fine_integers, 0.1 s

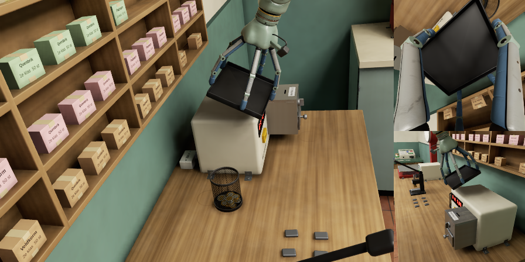R 739 87 291, 44 -8 -89, 89 -6 45, 169, tips 0 -95 192, 109 -36 186, 51 71 191, -52 72 192, -103 -33 189. Camera 520 1064 717, 31 -82 -49, -95 -27 -16
73944,8728,29083,20183,18608,3962,16858,0,-9522,19151,10942,-3555,18572,5131,7062,19124,-5228,7196,19185,-10283,-3341,18876

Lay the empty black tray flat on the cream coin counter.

73209,3374,27356,20562,19936,3225,15317,200,-5724,19551,10219,-3380,18962,4332,3864,19423,-4526,5393,19486,-10276,-3369,18873
